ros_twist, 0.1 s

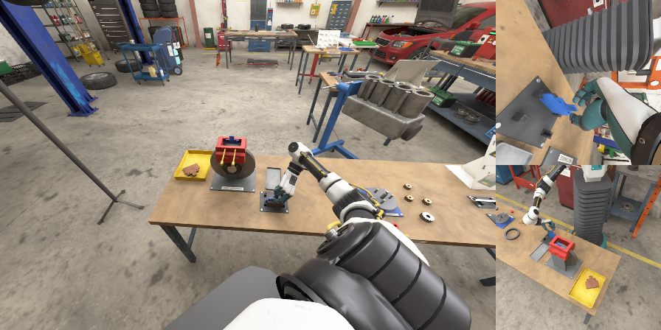R 347 -422 98, 38 44 -82, -78 63 -2, 22, tips 15 28 124, 23 65 125, 6 65 125, -10 40 66, -21 39 60. Base. Head -35 44. Camera 62 -53 748, 58 -41 -71, -58 -81 0

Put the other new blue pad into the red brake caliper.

twist: {linear: {x: 0.001, y: -0.002, z: -0.027}, angular: {x: 0.00, y: 0.00, z: 0.00}}
gripper: {position: 0.022}
thumb: {thumb_x: 0.000, thumb_y: 0.000, thumb_z: 0.000}
index: {index_x: 0.000, index_y: 0.000, index_z: 0.000}
middle: {middle_x: 0.000, middle_y: 0.000, middle_z: 0.000}
ring: {ring_x: 0.000, ring_y: 0.000, ring_z: 0.000}
little: {little_x: 0.000, little_y: 0.000, little_z: 0.000}
cmd_vel: {linear: {x: 0.000, y: 0.000}, angular: {z: 0.00}}
head: {pan: 0.00, tilt: 0.00}
